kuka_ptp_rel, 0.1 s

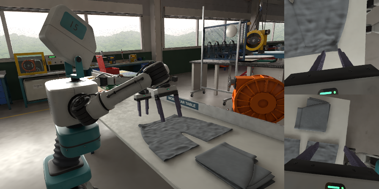R joints 119 28 -113 88 -76 98 -37, 495 -229 1041, 0 -33 -94, -100 0 0, 108. L joints 91 29 -94 69 93 -87 -50, 571 197 915, -1 0 -100, -100 0 1, 54. Torso joints 360. Base. Camera -101 -939 1417, 49 83 -25, 85 -52 -5

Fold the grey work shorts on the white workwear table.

R: PTP_REL {A1 0.00, A2 0.22, A3 -0.05, A4 0.09, A5 -0.08, A6 -0.03, A7 -0.12}
L: PTP_REL {A1 0.99, A2 -0.15, A3 -1.71, A4 -0.09, A5 1.25, A6 0.81, A7 -0.06}
